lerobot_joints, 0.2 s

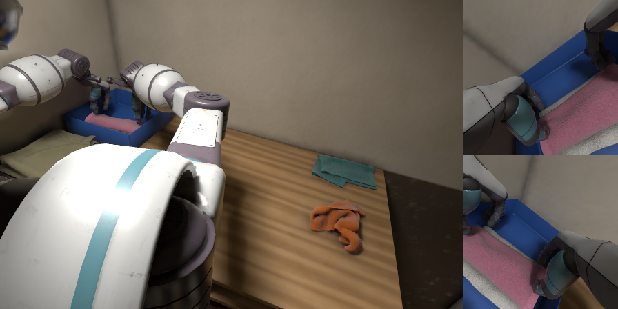R joints 98 1 -87 50 56 -62 58, 930 162 78, -8 9 -99, 100 0 -8, 37, tips 22 30 153, 30 88 155, 6 87 154. L joints 86 34 -58 56 53 -64 8, 962 364 82, -7 13 -99, -99 12 9, 38, tips 22 -29 153, 30 -87 154, 6 -88 154. Torso joints 517. Base. Camera -105 -283 683, 81 2 -58, 9 -99 9
{"right_j1.pos": 97.6, "right_j2.pos": 1.3, "right_j3.pos": -87.0, "right_j4.pos": 50.1, "right_j5.pos": 56.3, "right_j6.pos": -62.0, "right_j7.pos": 57.9, "right_grip.pos": 31, "right_thumb_x.pos": 21.7, "right_thumb_y.pos": 29.9, "right_thumb_z.pos": 153.2, "right_index_x.pos": 30.1, "right_index_y.pos": 87.7, "right_index_z.pos": 154.6, "right_middle_x.pos": 5.8, "right_middle_y.pos": 86.6, "right_middle_z.pos": 154.3, "left_j1.pos": 85.8, "left_j2.pos": 34.4, "left_j3.pos": -57.9, "left_j4.pos": 56.0, "left_j5.pos": 53.4, "left_j6.pos": -64.3, "left_j7.pos": 8.0, "left_grip.pos": 32, "left_thumb_x.pos": 21.7, "left_thumb_y.pos": -29.1, "left_thumb_z.pos": 153.0, "left_index_x.pos": 29.9, "left_index_y.pos": -87.4, "left_index_z.pos": 154.5, "left_middle_x.pos": 6.1, "left_middle_y.pos": -88.1, "left_middle_z.pos": 154.2, "t1.pos": 516.5, "forward.pos": 0.0, "left.pos": 0.0, "turn_left.pos": 0.0}

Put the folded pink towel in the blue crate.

{"right_j1.pos": 97.4, "right_j2.pos": -1.3, "right_j3.pos": -85.3, "right_j4.pos": 42.8, "right_j5.pos": 59.9, "right_j6.pos": -62.2, "right_j7.pos": 51.8, "right_grip.pos": 30, "right_thumb_x.pos": 21.7, "right_thumb_y.pos": 29.4, "right_thumb_z.pos": 153.4, "right_index_x.pos": 30.2, "right_index_y.pos": 86.1, "right_index_z.pos": 154.5, "right_middle_x.pos": 5.8, "right_middle_y.pos": 86.7, "right_middle_z.pos": 154.5, "left_j1.pos": 86.9, "left_j2.pos": 32.0, "left_j3.pos": -58.0, "left_j4.pos": 51.3, "left_j5.pos": 54.8, "left_j6.pos": -65.4, "left_j7.pos": 5.6, "left_grip.pos": 30, "left_thumb_x.pos": 21.2, "left_thumb_y.pos": -30.8, "left_thumb_z.pos": 152.9, "left_index_x.pos": 29.9, "left_index_y.pos": -85.8, "left_index_z.pos": 154.4, "left_middle_x.pos": 6.1, "left_middle_y.pos": -86.9, "left_middle_z.pos": 154.1, "t1.pos": 516.5, "forward.pos": 0.0, "left.pos": 0.0, "turn_left.pos": 0.0}
